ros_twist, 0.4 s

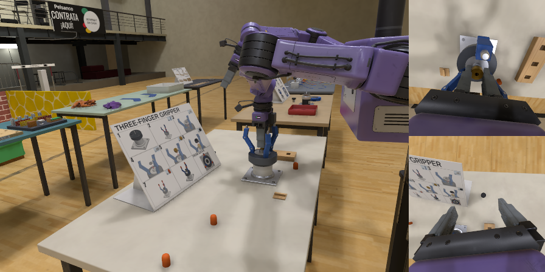R 560 -247 1123, 50 0 -87, 9 -99 5, 94. L 389 -85 916, -1 0 -100, -19 -98 0, 26. Base. Camera 273 900 1242, 31 -91 -28, -95 -31 -5

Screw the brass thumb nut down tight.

right_twist: {linear: {x: 0.000, y: 0.000, z: 0.000}, angular: {x: 0.00, y: 0.00, z: 0.00}}
right_gripper: {position: 0.094}
left_twist: {linear: {x: 0.000, y: 0.000, z: 0.000}, angular: {x: 0.00, y: 0.00, z: -1.90}}
left_gripper: {position: 0.000}
cmd_vel: {linear: {x: 0.000, y: 0.000}, angular: {z: 0.000}}
